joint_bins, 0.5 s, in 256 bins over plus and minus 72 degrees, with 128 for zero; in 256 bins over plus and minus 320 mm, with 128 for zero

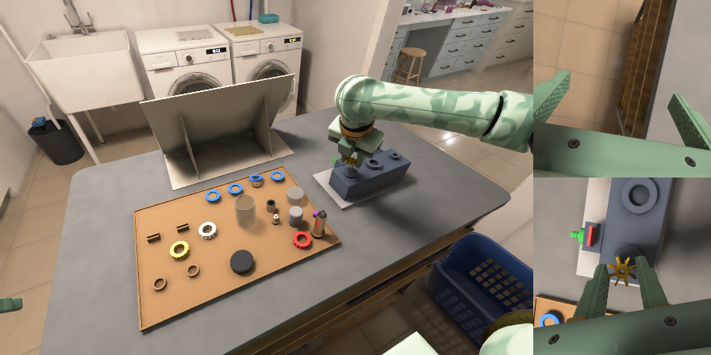R joints 92 68 -88 105 102 -111 141, 499 -439 130, 14 -33 -93, -92 -39 0, 31. L joints 28 67 -26 122 80 -92 67, 476 363 80, 42 0 -91, 0 -100 0, 110. Torso joints 286. Base. Head -25 44. Camera 162 -35 525, 65 -30 -70, -42 -91 0

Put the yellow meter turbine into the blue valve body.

127 128 128 127 127 129 130 51 128 128 128 128 128 128 128 255 128 128 128 128 128 128
